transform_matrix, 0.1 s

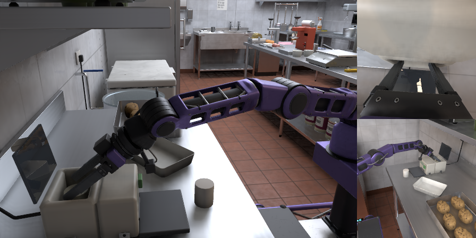R 875 230 95, 79 -1 -62, 1 100 0, 68. Camera 716 796 459, -12 -93 -36, -99 13 0
matrix: -0.616 0.009 0.787 0.875 0.005 1.000 -0.007 0.230 -0.788 -0.001 -0.616 0.095; gripper: 0.068

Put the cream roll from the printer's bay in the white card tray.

matrix: -0.616 0.009 0.788 0.875 0.005 1.000 -0.007 0.230 -0.788 -0.001 -0.616 0.089
